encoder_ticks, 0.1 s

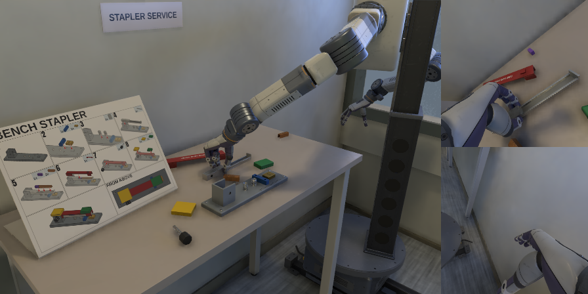R joints -56 -2 39 110 75 -50 -79, 100 -380 710, 0 0 -100, 97 26 0, 96, tips 15 -12 123, 21 106 124, 4 106 125, -13 107 122, -28 104 102. L joints 1 82 -37 71 -41 29 110, 422 613 817, 0 0 -100, -96 29 0, 15, tips 15 -31 124, 23 -61 125, 6 -61 125, -10 -40 59, -21 -39 54. Torso joints 759. Base. Camera -40 1607 1339, 39 -84 -38, -91 -42 0
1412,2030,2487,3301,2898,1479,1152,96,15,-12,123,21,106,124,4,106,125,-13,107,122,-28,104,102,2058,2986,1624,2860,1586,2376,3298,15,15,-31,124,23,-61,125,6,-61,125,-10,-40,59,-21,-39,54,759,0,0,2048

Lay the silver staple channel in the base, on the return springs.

1412,2030,2487,3300,2899,1479,1151,96,15,-12,123,21,106,124,4,106,125,-13,107,122,-28,104,102,2053,2997,1625,2870,1593,2373,3301,0,18,-56,114,22,-47,120,5,-50,119,-10,-41,57,-21,-40,52,759,0,0,2048
